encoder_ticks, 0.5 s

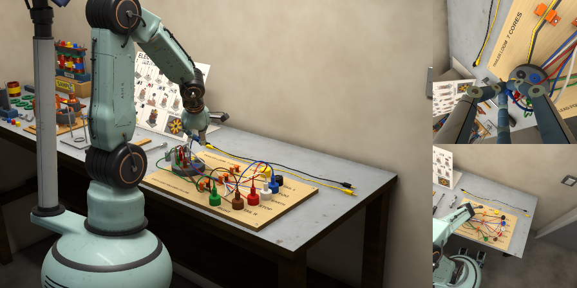R joints 5 -7 138 51 23 137, 375 43 119, 42 26 -87, -90 17 -39, 4, tips 0 -6 145, 11 5 146, -12 3 146. Torso joints 241. Base. Camera -943 -977 782, 75 54 -38, 57 -82 -5
2102,1966,3617,2631,2313,3610,4,0,-6,145,11,5,146,-12,3,146,241,0,0,2048

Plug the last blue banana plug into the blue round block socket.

2027,2073,3400,2137,2646,3913,0,0,2,140,-3,-2,138,4,-2,138,241,0,0,2048
